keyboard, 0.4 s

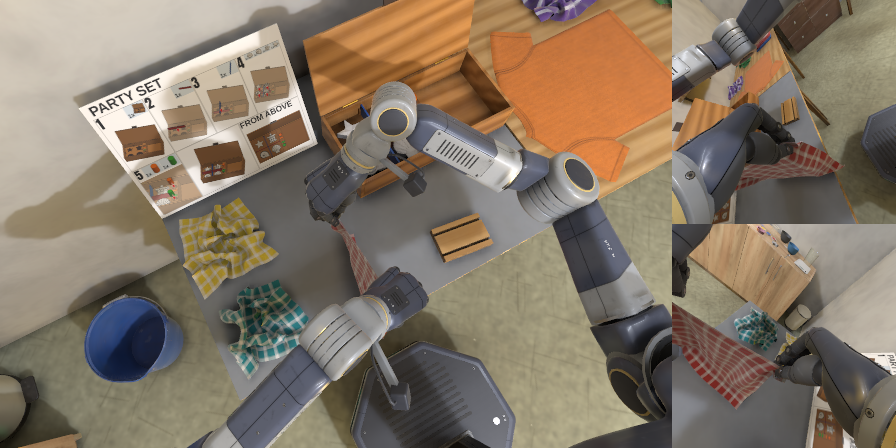R -14 723 259, -1 100 -7, -84 -5 -54, 0, tips 14 42 126, 25 50 126, 5 50 127, -10 43 56, -22 42 51. L 95 723 93, 1 100 7, -82 4 -57, 0, tips 15 -41 125, 24 -50 126, 7 -50 127, -10 -43 56, -22 -42 51. Base. Camera 946, -1 95 32, 100 1 0

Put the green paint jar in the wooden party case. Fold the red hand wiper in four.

R> d4 r5 w3 e1 L> d5 r5 w3
